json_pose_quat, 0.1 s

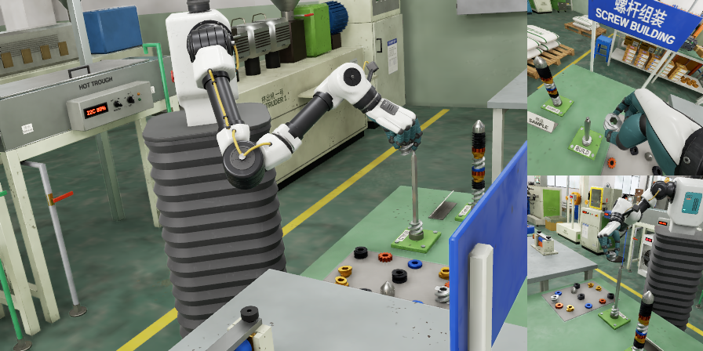R 455 -353 287, 23 28 -93, 77 -64 0, 17, tips 15 25 124, 14 69 125, 7 45 63, -10 42 56, -22 42 51. Base. Camera 38 -1714 728, 4 94 -33, 99 -8 -11
{"arm": {"position": [0.455, -0.353, 0.287], "rotation": [0.079, -0.889, -0.419, -0.167], "gripper": 0.017, "thumb": [0.015, 0.025, 0.124], "index": [0.014, 0.069, 0.125], "middle": [0.007, 0.045, 0.063], "ring": [-0.010, 0.042, 0.056], "little": [-0.022, 0.042, 0.051]}, "base": [0.000, 0.000, 0.000]}

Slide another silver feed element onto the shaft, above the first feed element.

{"arm": {"position": [0.479, -0.319, 0.296], "rotation": [0.090, -0.860, -0.477, -0.161], "gripper": 0.002, "thumb": [0.016, 0.039, 0.121], "index": [0.016, 0.056, 0.122], "little": [-0.021, 0.041, 0.051]}}
